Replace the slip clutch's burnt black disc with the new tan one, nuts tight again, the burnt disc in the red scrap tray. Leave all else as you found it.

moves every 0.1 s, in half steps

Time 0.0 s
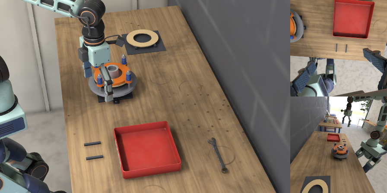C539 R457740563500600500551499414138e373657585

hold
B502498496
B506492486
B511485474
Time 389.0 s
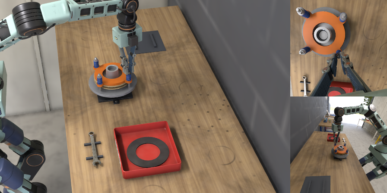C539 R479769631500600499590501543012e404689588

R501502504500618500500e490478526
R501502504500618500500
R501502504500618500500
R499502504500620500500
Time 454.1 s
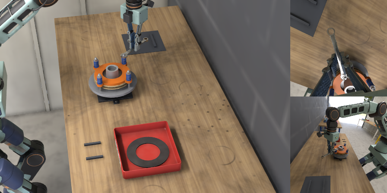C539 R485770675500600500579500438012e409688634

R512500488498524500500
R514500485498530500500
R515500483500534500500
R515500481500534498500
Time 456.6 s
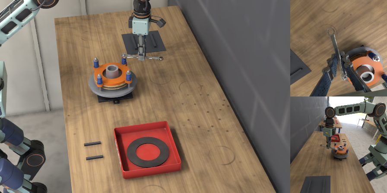C539 R493770657500600501482501402012e409688631

R493500475496518501500
R493500475496518501500
R493500475496518501500
R492500475496518501500
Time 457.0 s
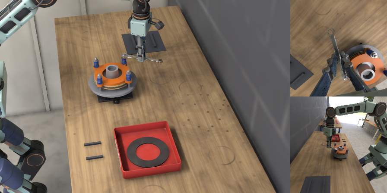C539 R492770655500600501471501404012e408687631

R491500473496518501500
R489500473496520501500
R489500473496520503500
R487500474496518503500
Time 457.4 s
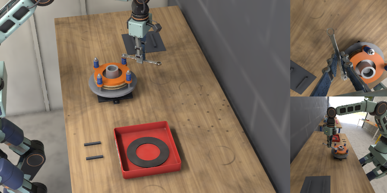C539 R491770653501600501459502409012e407685631

R487500474496518503500
R485500474496520503500
R485500474496520503500
R485500474496518503500
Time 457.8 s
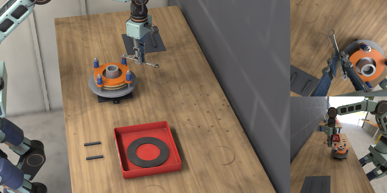C539 R490770651501600502447502415012e406684630

R483500475496518503500
R481500475496520503500
R481500475497520505500
R482500477495518505500
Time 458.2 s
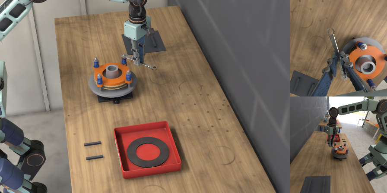C539 R489770649502600502437503422013e404682630

R480500477495518505500
R477500476497520505500
R477500476497520505500
R476500478497520505500
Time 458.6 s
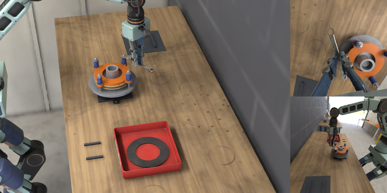C539 R488770647502600502428502431013e402680630

R476500478497520505500
R474500478497518505500
R474500478497518505500
R474500480497516507500
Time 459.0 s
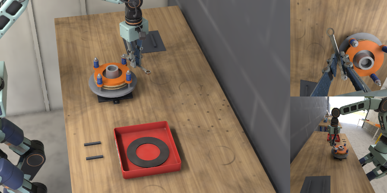C539 R486770645503600502420503440013e400678630

hold
hold
hold
R484500489497500505500
R488500492497498505500
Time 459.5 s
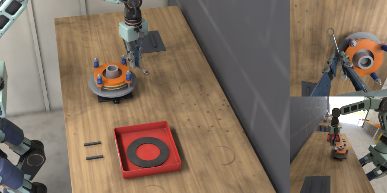C539 R486770645502600502419503442013e400678630

R495500497497492505500
R502500500497488505500
R512500498498488502500
R519498493498490500500
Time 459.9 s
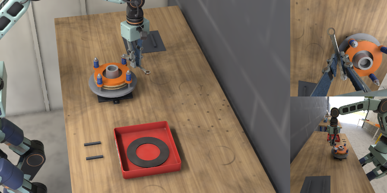C539 R487770645500600500422500437012e403681630

R522492488
R522482484
R511470480500494500500
R495460472500486500500
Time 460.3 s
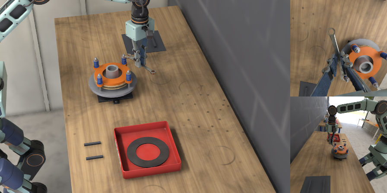C539 R491767641500600500425500434012e405683629

R470468444502470500500e469464461
R447488418502456500500e452450446
R437500408500448502500
R441504419500450502500
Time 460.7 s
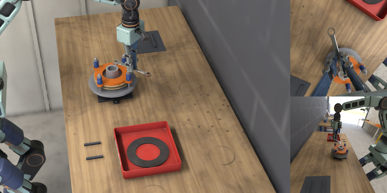C539 R481763626501600500448500415012e396674619

R460520448500468502500
R477534474
R493532493498498500500
R498524500
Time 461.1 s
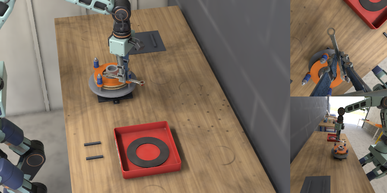C539 R475769618500600500461500408012e392671616

R498512500500500500500
hold
R500498500
hold
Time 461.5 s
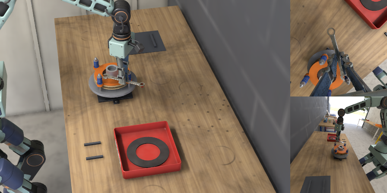C539 R475770618500600500461500408012e393672616

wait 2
R498500500
R492500501
R488500502
R488498502
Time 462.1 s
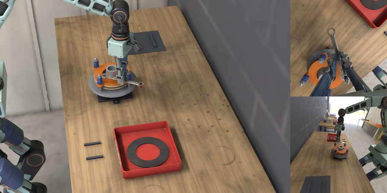C539 R474770619500600500461500408012e392671616

R490498502
R492498501
hold
R496502501
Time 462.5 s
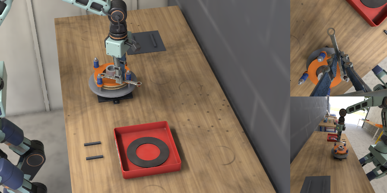C539 R472770619501600500460500408012e390670616

R496502503
R494500501
R490500502
R486500500
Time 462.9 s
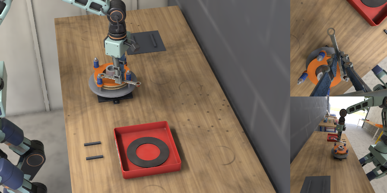C539 R471770619500600500461500408012e389669616

R488500500
R494500499
hold
R498500500
hold
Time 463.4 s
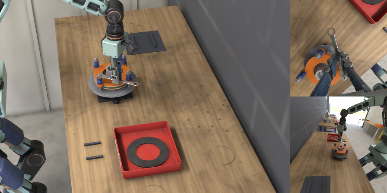C539 R469771619500600500460500408012e388669616

hold
R499500496500504500500
R497500492500510500500
R494498487500520500500
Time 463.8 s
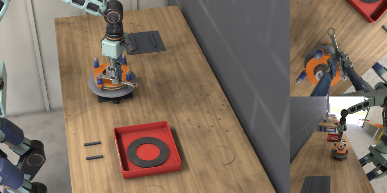C539 R469771618500600500455500411012e388668616

R491498481498530500500
R488498480498534502500
R486500480498534502500
R485498482500532500500
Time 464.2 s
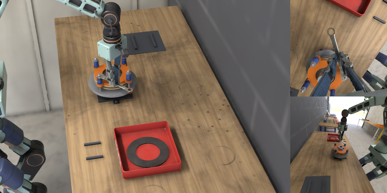C539 R466771614500600500434500425012e386667617

R485498482500532500500
R483498483498532502500
R481498483498532502500
R479498483498532502500
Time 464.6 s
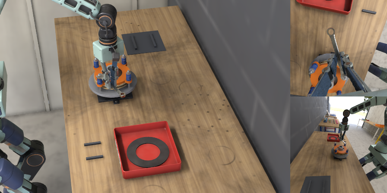C539 R463771611500600500418501443012e383666617

R477498486498532502500
R477498486498530502500
R475498486498530502500
R472498489498532502500
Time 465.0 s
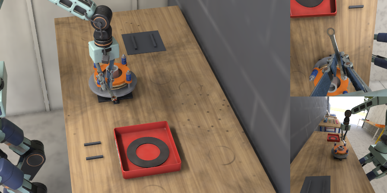C539 R459771609501600500407501464012e380664617

R472498489498532502500
R472498491500530502500
R474498492500524502500
R479498496499516504500
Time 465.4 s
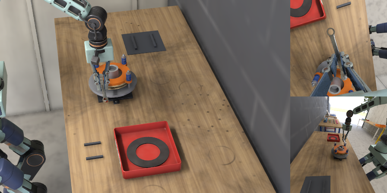C539 R456771608502600500401502483012e376662618

hold
hold
hold
R485498497500506502500
R481498497500512502500
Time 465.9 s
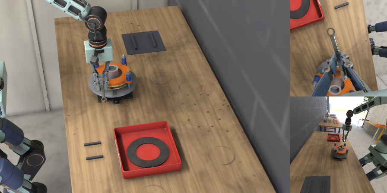C539 R455771608501600500401501486012e376662618

R477498498501516504500
R477498498499518504500
R475498498499518504500
R475498498501518504500
